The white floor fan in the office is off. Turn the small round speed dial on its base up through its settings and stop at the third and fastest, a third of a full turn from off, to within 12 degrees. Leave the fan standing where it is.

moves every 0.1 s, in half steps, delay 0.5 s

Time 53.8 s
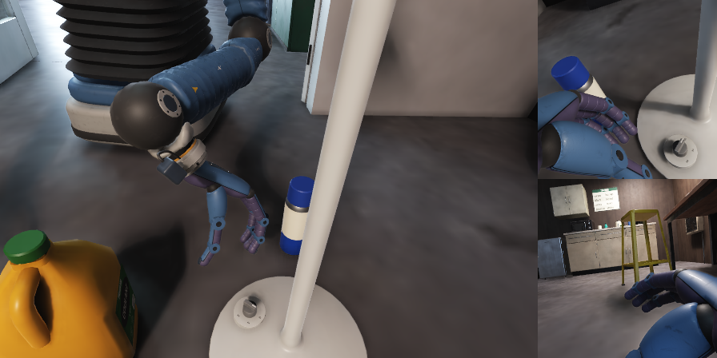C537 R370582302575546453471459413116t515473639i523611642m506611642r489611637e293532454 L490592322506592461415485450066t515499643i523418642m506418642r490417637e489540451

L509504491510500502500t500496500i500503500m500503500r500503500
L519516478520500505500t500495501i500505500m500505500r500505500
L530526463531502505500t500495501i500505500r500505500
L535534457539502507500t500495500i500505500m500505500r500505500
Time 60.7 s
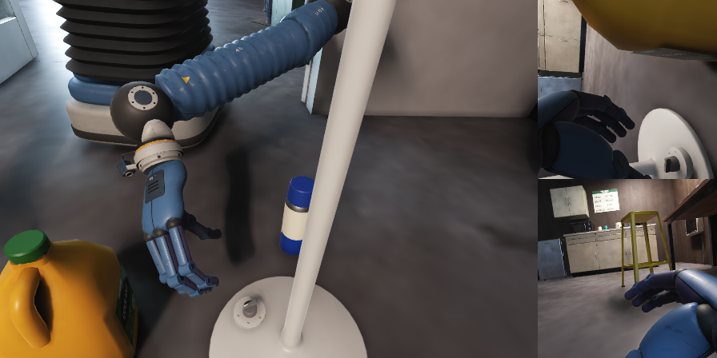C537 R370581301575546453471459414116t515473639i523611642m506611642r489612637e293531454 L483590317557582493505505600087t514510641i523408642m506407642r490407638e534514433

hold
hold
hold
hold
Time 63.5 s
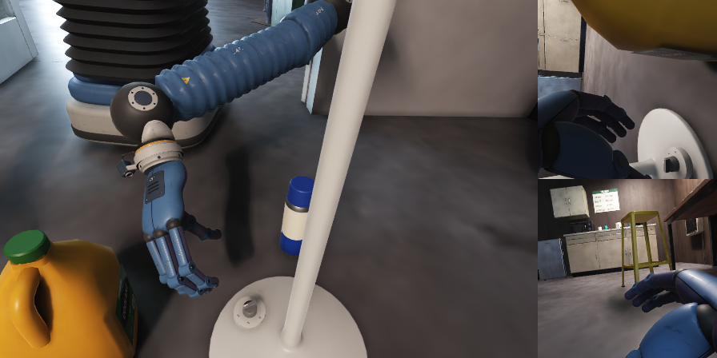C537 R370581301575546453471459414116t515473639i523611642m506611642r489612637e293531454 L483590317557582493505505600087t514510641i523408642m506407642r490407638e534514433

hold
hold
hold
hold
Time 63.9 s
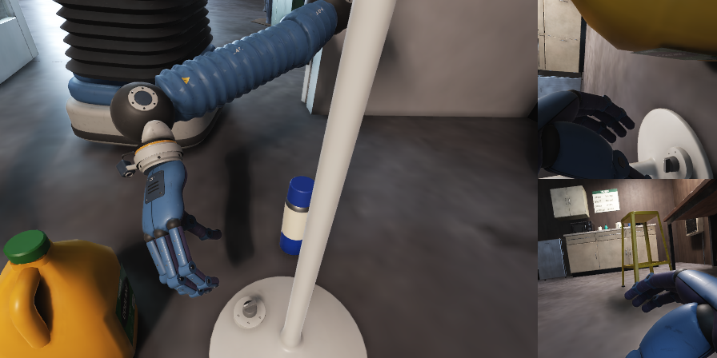C537 R370581301575546453471459414116t515473639i523611642m506611642r489612637e293531454 L483590317557582493505505600087t514510641i523408642m506407642r490407638e534514433

done
